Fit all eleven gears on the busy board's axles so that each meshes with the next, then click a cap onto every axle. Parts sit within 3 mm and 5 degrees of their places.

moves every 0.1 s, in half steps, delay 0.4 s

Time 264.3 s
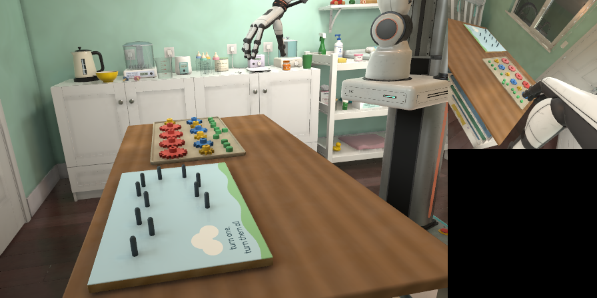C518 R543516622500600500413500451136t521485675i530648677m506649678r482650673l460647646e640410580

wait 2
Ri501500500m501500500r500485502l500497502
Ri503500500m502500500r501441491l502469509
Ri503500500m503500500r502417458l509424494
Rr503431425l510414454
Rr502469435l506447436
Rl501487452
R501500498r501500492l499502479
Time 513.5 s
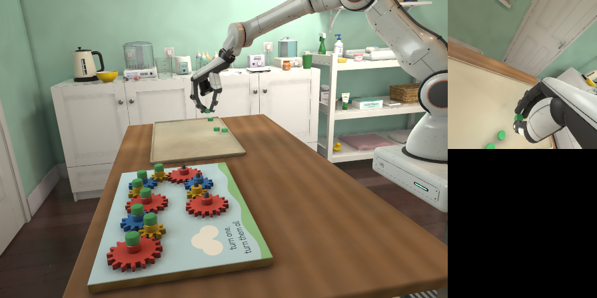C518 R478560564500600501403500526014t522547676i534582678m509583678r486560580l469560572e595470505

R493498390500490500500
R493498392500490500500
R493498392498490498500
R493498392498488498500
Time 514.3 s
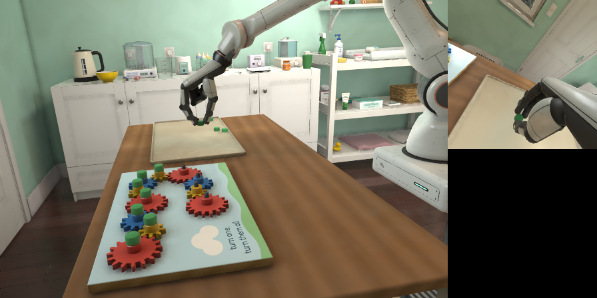C518 R474560517500600501401500511014t522547676i534582678m509583678r485561579l469560572e600462488

R493498392498490500500
R493498394498490500500
R493498394498492500500
R493498392498492500500
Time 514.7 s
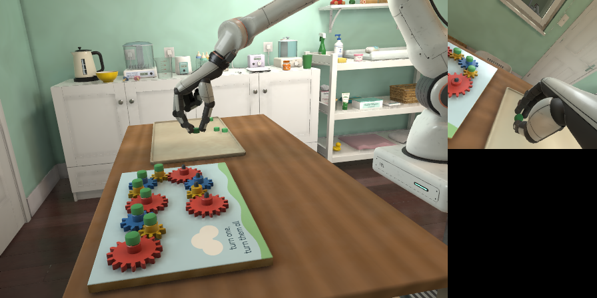C518 R472560493500600501400500503014t522547676i534582678m509583678r485561579l469560572e601461481

R493498394500492500500
R491498396500492502500
R494502406498492502500
R494506424498494500500
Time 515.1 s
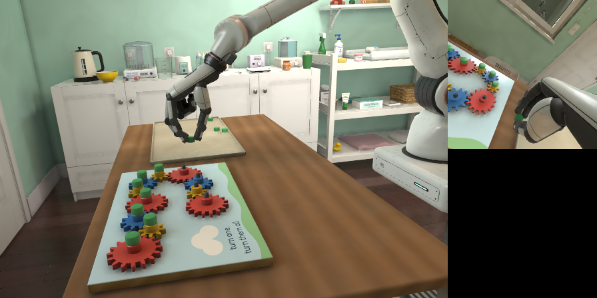C518 R470560470500600500400500497014t522547676i534582678m509583678r485561579l469560572e600461475

R498512448498496500500
R501516472
R502512490
hold
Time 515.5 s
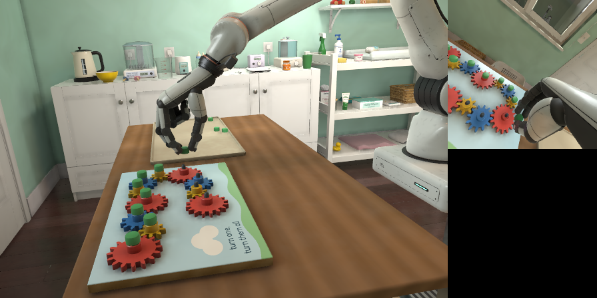C518 R468561450500600501400500491014t522547676i534582678m509583678r485561579l469560572e597463469

hold
hold
hold
hold
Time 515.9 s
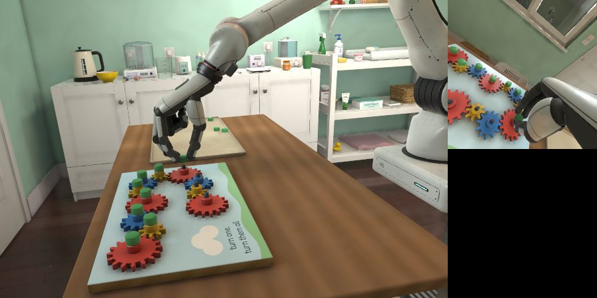C518 R467564445500600500400500490014t522547676i534582678m509583678r485561579l469560572e596464467

R500500504
hold
hold
R502498502
hold
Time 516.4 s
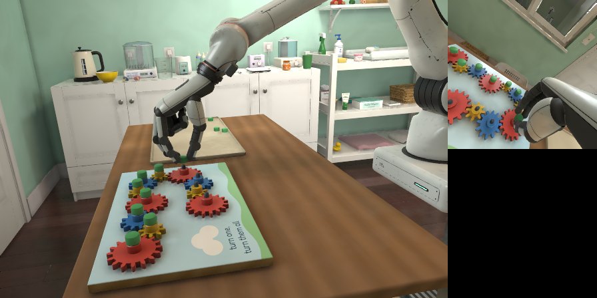C518 R467564446500600500400500490014t522547676i534582678m509583678r485561579l469560572e596464467

hold
R502504502
R504512504
R504516504
R502512502
R500512500
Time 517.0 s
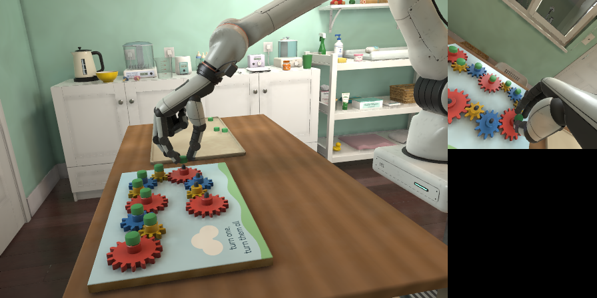C518 R467564446500600500400500490014t522547676i534582678m509583678r485561579l469560572e596464468

R502514500
R502512500
R502512500
R502512502
